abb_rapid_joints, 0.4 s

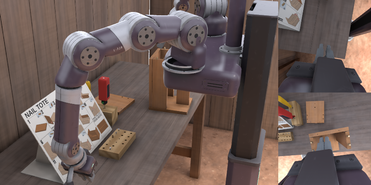R joints 55 33 23 114 -82 -21 25, 338 -449 1088, 42 2 -91, 6 -100 1, 6. L joints 50 83 5 84 -145 -37 7, 314 369 889, 1 -52 -85, -100 0 -1, 13. Torso joints 931. Base. Camera -205 1259 1663, 33 -85 -42, -93 -36 0
T_ROB_R: MoveAbsJ [55.3,32.9,22.6,113.7,-82.1,-21.2,25.2], vmax, fine, tool0;
T_ROB_R: g_MoveTo 5.8;
T_ROB_L: MoveAbsJ [49.7,82.9,5.4,84.1,-145.3,-37.2,6.8], vmax, fine, tool0;
T_ROB_L: g_MoveTo 12.5;
Set_torso [931.5];
Set_base [0.0,0.0,0.0];

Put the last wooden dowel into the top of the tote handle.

T_ROB_R: MoveAbsJ [36.8,21.8,46.8,109.3,-43.1,-23.9,3.2], vmax, fine, tool0;
T_ROB_R: g_MoveTo 11.0;
T_ROB_L: MoveAbsJ [49.8,83.0,5.4,84.0,-145.2,-37.2,6.7], vmax, fine, tool0;
Set_base [0.0,-0.3,0.0];
